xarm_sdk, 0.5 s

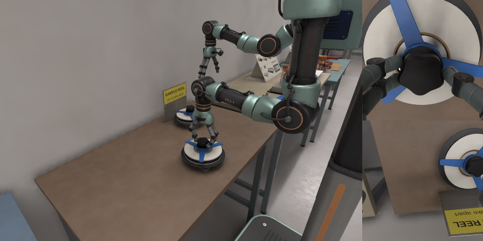R 607 -130 1115, 0 0 -100, 0 100 0, 126, tips 0 -75 146, 12 74 147, -12 74 147. L 358 235 945, 0 0 -100, 98 22 0, 44, tips 0 31 145, 12 -30 147, -12 -30 147. Base. Camera -101 812 1424, 63 -62 -46, -71 -70 -3
right.set_servo_cartesian([606.7, -129.8, 1115.4, -179.9, -0.1, -180.0])
right.set_gripper_position(850)
right.move_thumb(0.0, -74.9, 145.6)
right.move_index(11.5, 73.6, 146.7)
right.move_middle(-11.5, 73.6, 146.7)
left.set_servo_cartesian([358.1, 235.1, 944.7, 179.9, 0.3, 102.5])
left.set_gripper_position(299)
left.move_thumb(0.0, 31.3, 145.4)
left.move_index(11.5, -29.9, 146.7)
left.move_middle(-11.5, -30.4, 146.5)
base.move(0.0, 0.0, 0.0)

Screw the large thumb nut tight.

right.set_servo_cartesian([606.7, -130.2, 1115.4, -180.0, -0.1, -180.0])
left.set_servo_cartesian([358.1, 234.1, 944.9, 180.0, 0.6, 101.5])
left.set_gripper_position(409)
left.move_thumb(0.0, 38.9, 145.3)
left.move_index(11.5, -39.5, 146.7)
left.move_middle(-11.5, -37.9, 146.5)
